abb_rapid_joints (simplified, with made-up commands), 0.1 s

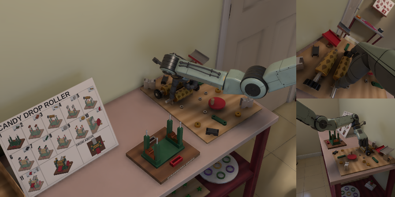R joints -17 44 48 -37 -102 114, 732 65 59, 12 -2 -99, -16 -99 0, 71, tips 19 -5 149, 19 118 150, 8 52 89, -14 48 80. Torso joints 719. Base. Camera -197 1321 1358, 51 -56 -66, -74 -67 0
MoveAbsJ [-17.2,44.2,48.1,-36.5,-102.0,113.8], v10, fine, tool0;
g_MoveTo 70.8;
Set_thumb [19.3,-5.0,148.8];
Set_index [19.3,117.7,150.1];
Set_middle [7.8,52.1,89.5];
Set_ring [-13.7,48.2,79.9];
Set_torso [718.7];
Set_base [0.0,0.0,0.0];

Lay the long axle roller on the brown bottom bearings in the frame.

MoveAbsJ [-17.2,44.2,47.7,-36.4,-101.7,113.9], v20, fine, tool0;
g_MoveTo 69.9;
Set_thumb [19.3,-4.0,148.8];
Set_index [19.3,116.8,150.1];
Set_middle [7.8,52.1,89.6];
Set_ring [-13.7,48.2,80.0];
